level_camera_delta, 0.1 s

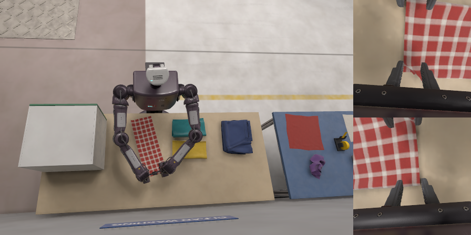R -47 1803 137, 13 98 11, 30 7 -95, 36. L 63 1803 175, -17 99 2, -30 -7 95, 34. Base. Camera 2686, 10 94 33, 99 -10 0

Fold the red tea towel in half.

R501522497501501501500 L501521497500500500500 B500500500
